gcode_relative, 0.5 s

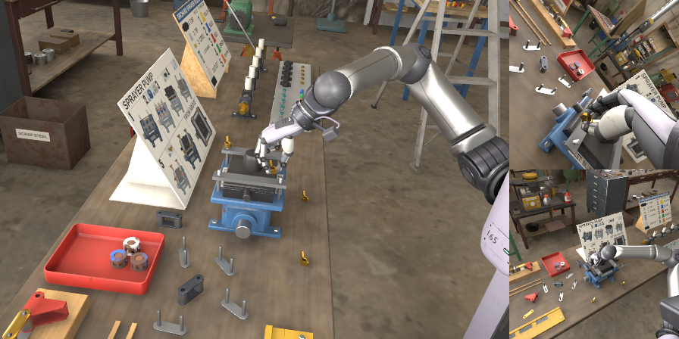R 551 -211 194, -1 1 -100, 96 -26 -1, 8, tips 12 28 104, 20 48 105, 5 50 105, -8 37 46. Base. Camera 806 553 677, -23 -82 -52, -97 22 8

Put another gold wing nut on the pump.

G91 G1 X75.2 Y-44.9 Z-13.0 A0.1 B-0.4 C-2.4 S0.0
